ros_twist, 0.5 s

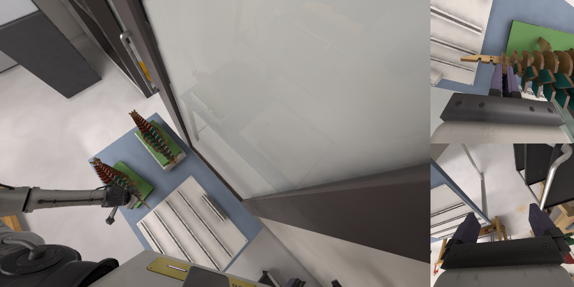R -23 -370 244, -30 7 -95, -62 -77 14, 94. L 149 409 167, 0 0 -100, 37 93 0, 6. Camera 215 13 980, 36 9 -93, 24 -97 0

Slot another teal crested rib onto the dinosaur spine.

right_twist: {linear: {x: 0.000, y: 0.000, z: 0.000}, angular: {x: 0.00, y: 0.00, z: 0.00}}
right_gripper: {position: 0.094}
left_twist: {linear: {x: -0.001, y: 0.000, z: -0.024}, angular: {x: 0.00, y: 0.00, z: 0.00}}
left_gripper: {position: 0.021}
